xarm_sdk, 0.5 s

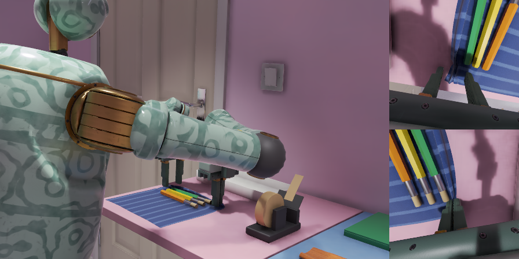R 526 -92 13, -1 0 -100, 100 0 -1, 2. L 520 96 26, -1 0 -100, -100 -1 1, 42. Base. Camera -295 -891 414, 66 73 -18, 74 -67 3
right.set_servo_cartesian([526.2, -92.3, 13.0, -179.3, -0.1, 89.7])
right.set_gripper_position(14)
left.set_servo_cartesian([520.0, 95.8, 25.5, 179.4, 0.1, -89.4])
left.set_gripper_position(322)
base.move(0.0, 0.0, 0.0)

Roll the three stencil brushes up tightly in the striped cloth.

right.set_servo_cartesian([526.4, -92.5, 9.5, -179.3, -0.1, 89.7])
right.set_gripper_position(0)
left.set_servo_cartesian([521.9, 95.7, 26.0, 179.4, 0.2, -89.5])
